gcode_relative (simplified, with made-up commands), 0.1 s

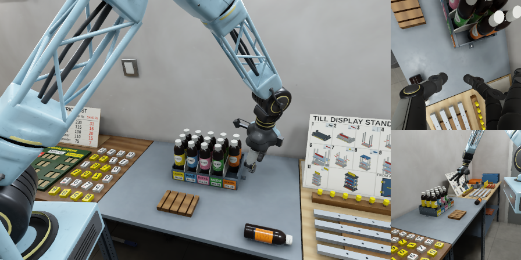R 512 -521 193, 24 7 -97, 82 -54 17, 36, tips 0 -31 176, 30 125 157, 0 28 178, -30 122 159. Base. Camera -228 -406 717, 88 11 -47, 9 -99 -6

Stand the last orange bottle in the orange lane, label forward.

G91 G1 X-19.8 Y-10.4 Z-9.8 A0.7 B-0.8 C2.1 S35.8
